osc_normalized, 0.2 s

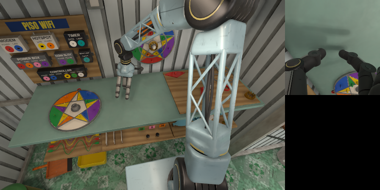R 671 167 110, 6 3 -100, -93 35 -4, 31, tips 0 -28 176, 30 124 157, 0 26 178, -30 125 157. Base. Camera 17 189 724, 65 -13 -75, -19 -98 0

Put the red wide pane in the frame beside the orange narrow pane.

[0.103, -0.291, -0.001, 0.016, -0.001, -0.133, 0.59, 0.000, 0.000, 0.000, 0.000, 0.000, 0.000, 0.000, 0.000, 0.000, 0.000, 0.000, 0.000, 0.000, 0.000, 0.000]
